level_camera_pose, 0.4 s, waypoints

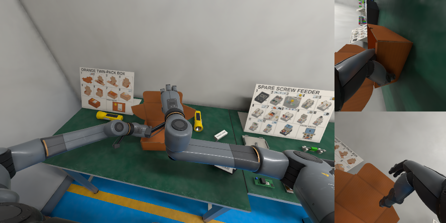R -3 339 421, -3 69 73, -9 -72 68, 84, tips 16 -4 123, 28 96 125, 6 97 124, -17 97 121. L -133 604 466, 2 75 67, -99 -8 11, 4, tips 18 -37 123, 25 -58 123, 6 -56 124, -13 -55 120. Base. Head 9 43. Camera 1443, 0 68 73, 100 0 0
R499585355497569573491428568084t500500500i500500500m500500500r500500500 L467651367502575567401492511004t500500500i500500500m500500500r500500500 B500500500 E500500

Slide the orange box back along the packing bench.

R500587372500563578499422563084m500501500 L467651366502575567401492511000t505478491i499513494m500508496r500502499 E501500
